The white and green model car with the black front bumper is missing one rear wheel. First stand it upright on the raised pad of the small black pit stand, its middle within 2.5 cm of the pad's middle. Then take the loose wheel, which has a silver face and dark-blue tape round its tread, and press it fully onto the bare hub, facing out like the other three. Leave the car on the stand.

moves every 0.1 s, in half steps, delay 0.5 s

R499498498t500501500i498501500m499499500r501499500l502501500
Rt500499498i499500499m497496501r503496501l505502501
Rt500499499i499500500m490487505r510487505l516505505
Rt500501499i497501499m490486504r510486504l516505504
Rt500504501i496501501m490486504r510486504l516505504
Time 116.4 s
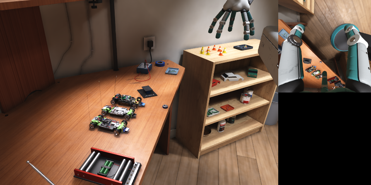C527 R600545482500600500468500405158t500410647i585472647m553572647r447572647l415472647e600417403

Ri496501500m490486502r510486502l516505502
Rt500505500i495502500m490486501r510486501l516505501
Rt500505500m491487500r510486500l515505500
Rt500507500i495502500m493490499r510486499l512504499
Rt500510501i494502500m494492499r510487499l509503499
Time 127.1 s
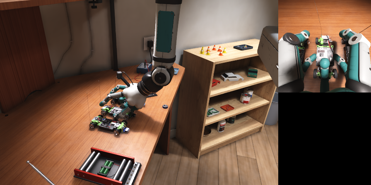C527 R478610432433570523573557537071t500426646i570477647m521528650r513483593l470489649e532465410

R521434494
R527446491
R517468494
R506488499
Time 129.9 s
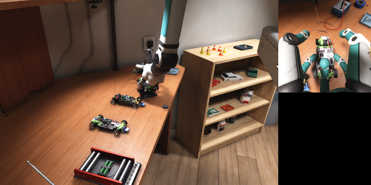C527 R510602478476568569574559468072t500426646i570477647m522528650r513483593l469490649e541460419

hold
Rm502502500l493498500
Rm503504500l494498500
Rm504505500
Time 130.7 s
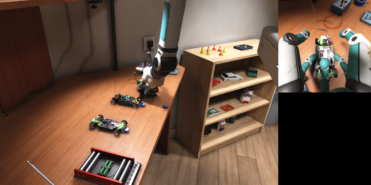C527 R510604478477568570574559468073t500426646i570477647m523529650r513483593l466489649e541462419

hold
hold
hold
R504470491500498500500
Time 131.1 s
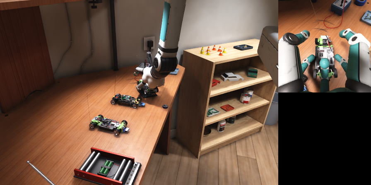C527 R510604478477568570574559468075t500426646i570477647m525532649r513483593l462487648e541462419

R511442481502494499500
R519438466504486496500
R528452454507478492500
R534470452510470493500
R535484453510468493500m500500499
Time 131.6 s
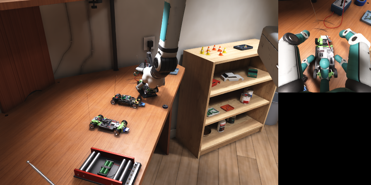C527 R510602477476568570574559468075t500426646i570477647m524533647r513483593l462487647e541460418

R535494451507468496500
R539500449505466497500
R542514445503466501500
R541526443501468506500
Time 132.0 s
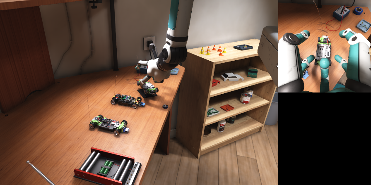C527 R515591468469566569581556483075t500426646i570477647m524533647r513483593l462487647e546450415

R539534444496472511500
R539536449493476513500
R534534456494480514500
R528528463494486514500
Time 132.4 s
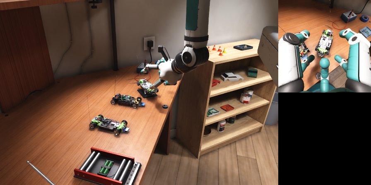C527 R522592457454564562583555506075t500426646i570477647m524532646r513483593l462487647e550450420

R516514478496494509500
R505502493
R501500497
hold
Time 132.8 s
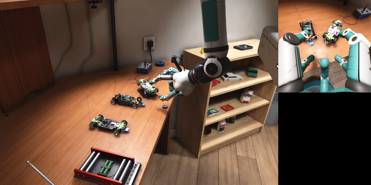C527 R530599446438561550576562519075t500426646i570477647m524533646r513483593l462487647e558462432

hold
hold
Rt500528500i485505501m496495502l506502502
Rt500525502
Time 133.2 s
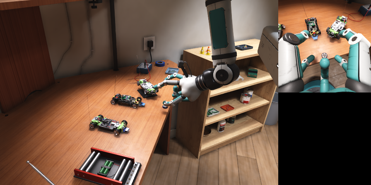C527 R531601443434559547573565520075t500426646i570477647m524533646r513483593l462487647e560466436

Rt500522501i485505501m496495502l506502502
Rt500518500i488504501m495493500l509503499
Rt500518499i489504501m494492499l510504499
Rt500516498i489504500m494491498l510504498
Ri489504500
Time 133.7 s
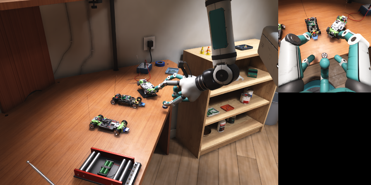C527 R531601443435559547573565520059t500446648i560480647m522530648r513483593l465488648e560466436

Ri489504499
Ri489503499
Ri489503499
Ri490503499
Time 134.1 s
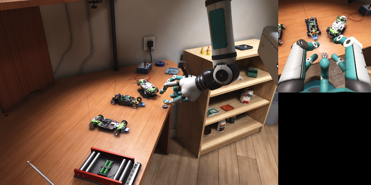C527 R531601443435559547573565520038t500467647i547485648m516521648r513483593l475492648e560466436

hold
R500502500
R495518503
R489534505
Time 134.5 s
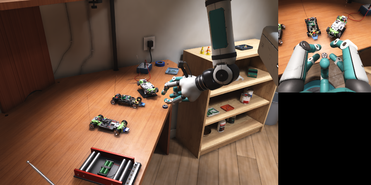C527 R531601443435559547573565520033t500471646i532489647m514518647r513483593l478493647e560466436

R489538505
R492534506
R495526503
R498518501
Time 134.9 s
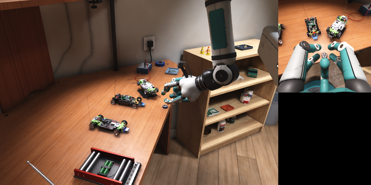C527 R530604443434559547573565520033t500471646i527491647m514518647r513483593l478493647e560468436

R500508500
R502502499
hold
Rl500501500
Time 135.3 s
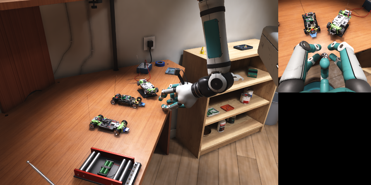C527 R529611444435559547573565520033t500471646i527491647m514518647r513483593l478493647e557475437

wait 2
R502500499l500502499
hold
Rm499500500
Rm498501500
Rm497502500l498501501
Rm496500500l502502500
Rm495500500
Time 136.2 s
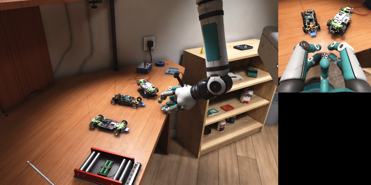C527 R529612444435559547573565520032t500471646i527491647m513517647r513483593l479494646e557477438

hold
Rm496500500l503501500
Rm496499500l503500500
hold
Rl503500500
Rm496499500
hold
Rl502502500
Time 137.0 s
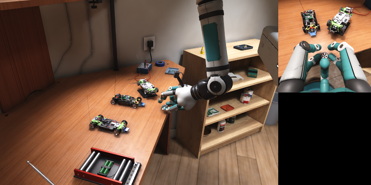C527 R529612444435559547573565520031t500471646i527491647m511516647r513483593l481494646e557477438

Rl502504500
Rl502505499
Rl504506498
Rl505506497
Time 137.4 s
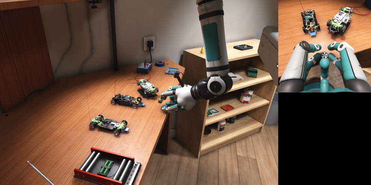C527 R529612444435559547573565520030t500471646i527491647m511515647r513483593l482493648e557477438

R500498500
R500494500m497500499
R500488500l504504498
R502480499m497497499
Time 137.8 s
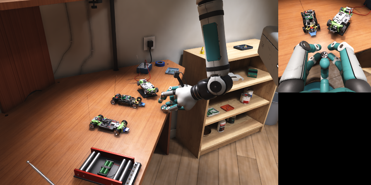C527 R529612444435559547573565520030t500471646i527491647m511515648r513483593l482493648e557477438

R502466499m496496498
R502452499
R502442499
R502442499
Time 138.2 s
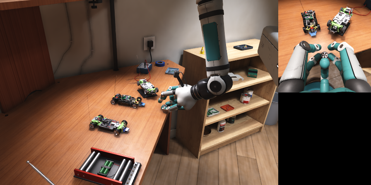C527 R528611444435559547573565520031t500471646i527491647m511517649r513483593l482496648e557476437

R502464499
hold
R500498500
hold
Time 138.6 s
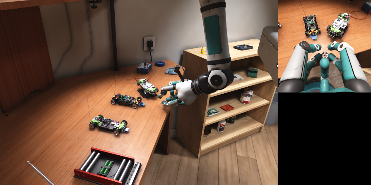C527 R529603444435559547573565520031t500471646i527491647m511517649r513483593l482496648e558466435

R501498497504496498500
R501498497522478486500
R502498499544460471500
R503500501560448459500
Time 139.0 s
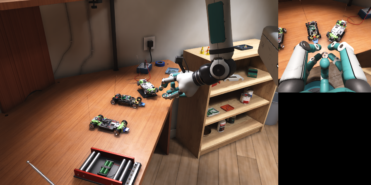C527 R529597444435559547573565520031t500471646i527491647m511517649r513483593l482496648e559461433

R502500499566442453500
R502498499568440452500
R502498499569440454500
R502498499570440453500
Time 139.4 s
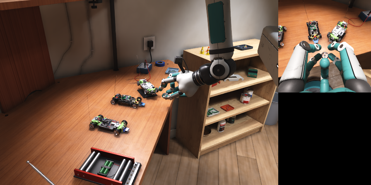C527 R528597444434559547575557535031t500471646i527491647m511517649r513483593l482496648e560461433

R502498499569438451500
R501498497569438451500
R502498499568440452500
R502500499568440452500
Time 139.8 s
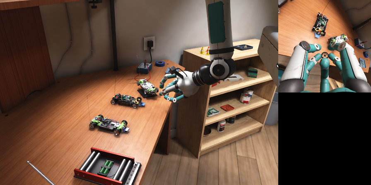C527 R528597444434559547560503580031t500471646i527491647m511517649r513483593l482496648e560461433

R500498500569438451500
R500498500568440452500
R502498499564442454500
R502498513548454471500
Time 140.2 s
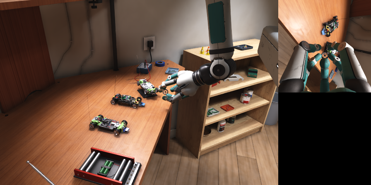C527 R528597444434559547510445583031t500471646i527491647m511517649r513483593l482496648e560461433

R503496537519472497500
R505494558498480514500
R509492572492476520500
R510492573497470517500
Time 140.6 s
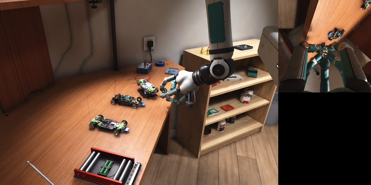C527 R528597445435559547455420539031t500471646i527491647m511517649r513483593l482496648e560460433

R508494570503464510500
R506494560506464504500
R505494554510464497500
R502494548512466494500
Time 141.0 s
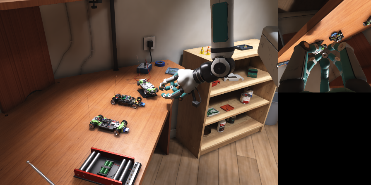C527 R528597453425554539448416517031t500471646i527491647m511517649r513483593l482496648e574462440

R498494544512466494500
R495498538513468491500
R490500534514468488500
R487500531514468488500
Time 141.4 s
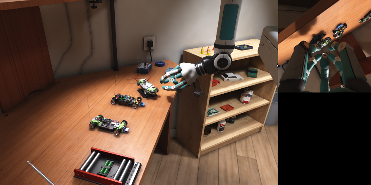C527 R530595467415549520451413502031t500471646i527491647m511517649r513483593l482496648e586464444

R486502530515470486500
R483504529515470486500
R482502527515470486500
R484502526517472485500
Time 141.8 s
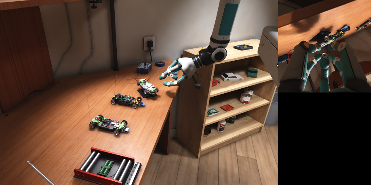C527 R529595477415553503447417481031t500471646i527491647m511517649r513483593l482496648e587465444

R482502527519472484500
R482502527519472484500
R484502526518474482500
R486502525516476483500
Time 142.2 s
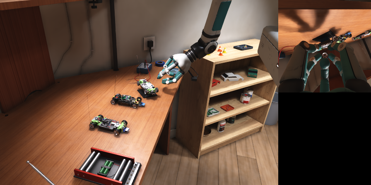C527 R526597484423563489446427458031t500471646i527491647m511517649r513483593l482496648e583467444

R485502523517478485500
R486502521515480486500
R488500517513482487500
R494500510509488491500
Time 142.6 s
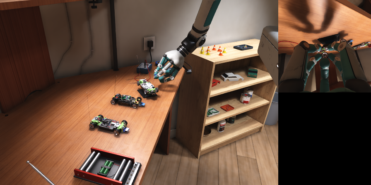C527 R523598489433572483449439440031t500471646i527491647m511517649r513483593l482496648e578468444

R497498504
hold
hold
hold
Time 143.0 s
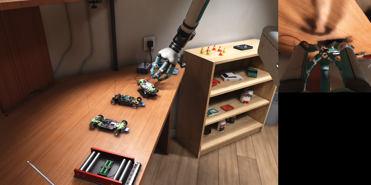C527 R520599495445582482453452426031t500471646i527491647m511517649r513483593l482496648e574470443

hold
hold
hold
hold
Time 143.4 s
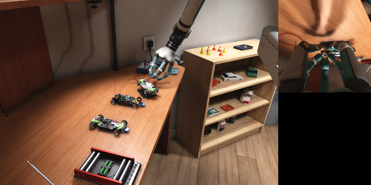C527 R519599496448584482455455423031t500471646i527491647m511517649r513483593l482496648e573470443

R501498497
R502498495
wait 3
R496516497
R493534495
R492534493
R490518494
R493506495
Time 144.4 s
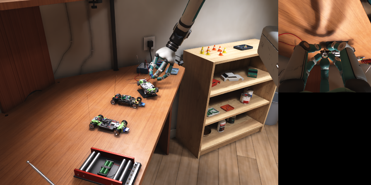C527 R519599495448584482455455423031t500471646i527491647m511517649r513483593l482496648e573470443

R494500496
R496498496
R496498496
R498496496
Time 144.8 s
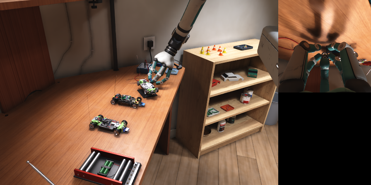C527 R517606495448584482455455423031t500471646i527491647m511517649r513483593l482496648e572475444

hold
hold
hold
Rm502502500l497499500
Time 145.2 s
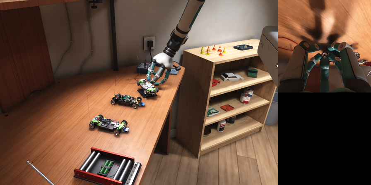C527 R516606494448584482455455423031t500471646i527491647m511517649r513483593l482496648e571476444

hold
hold
Rm501503500l497499500
hold
Rm500503501l499500500
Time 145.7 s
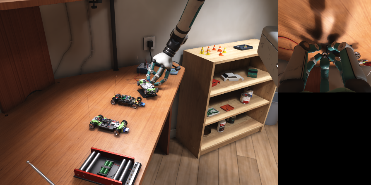C527 R516606494448584482455455423031t500471646i527491647m511517649r513483593l481496648e571475444

Rm499502501
Rm497499500
Rm498498500
Rm500498499
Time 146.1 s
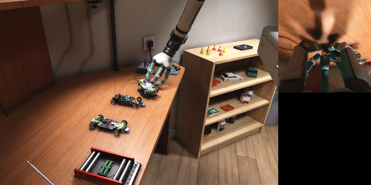C527 R516606494448584482455455423033t500471646i527491647m513519649r513483593l478495648e571475444

Rm502498499
Rm503499500l500499500
Rm502500500
Rm500501500
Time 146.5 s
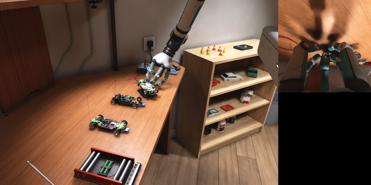C527 R516606494448584482455455423033t500471646i527491647m511519649r513483593l478495648e571475444

Rm500502500
Rm501503500l498499500
Rl498498500
Rm502502500
